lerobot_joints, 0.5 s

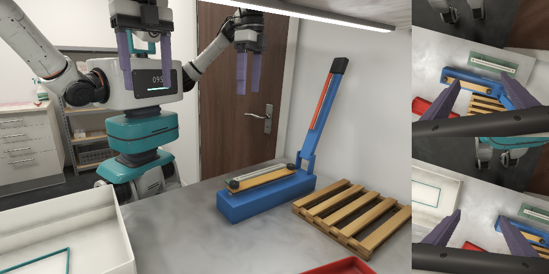R joints 153 40 -114 106 -41 98 -108, 335 -185 365, 0 0 -100, 23 97 0, 86. L joints 136 22 -113 81 -48 95 -127, 454 112 334, 0 0 -100, -1 100 0, 90. Torso joints 374. Base. Camera 759 -511 398, -58 75 -31, 79 61 -1
{"right_j1.pos": 152.9, "right_j2.pos": 40.5, "right_j3.pos": -114.3, "right_j4.pos": 105.5, "right_j5.pos": -41.2, "right_j6.pos": 98.5, "right_j7.pos": -108.3, "right_grip.pos": 68, "left_j1.pos": 136.1, "left_j2.pos": 21.5, "left_j3.pos": -113.0, "left_j4.pos": 80.8, "left_j5.pos": -47.9, "left_j6.pos": 94.7, "left_j7.pos": -127.1, "left_grip.pos": 70, "t1.pos": 374.0, "forward.pos": 0.0, "left.pos": 0.0, "turn_left.pos": 0.0}

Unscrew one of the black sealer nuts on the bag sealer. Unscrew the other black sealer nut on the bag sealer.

{"right_j1.pos": 145.4, "right_j2.pos": 31.7, "right_j3.pos": -121.1, "right_j4.pos": 103.0, "right_j5.pos": -45.5, "right_j6.pos": 85.1, "right_j7.pos": -72.0, "right_grip.pos": 50, "left_j1.pos": 123.5, "left_j2.pos": 18.3, "left_j3.pos": -117.9, "left_j4.pos": 71.3, "left_j5.pos": -54.9, "left_j6.pos": 86.6, "left_j7.pos": -132.3, "left_grip.pos": 50, "t1.pos": 374.1, "forward.pos": -0.1, "left.pos": 0.0, "turn_left.pos": 0.0}
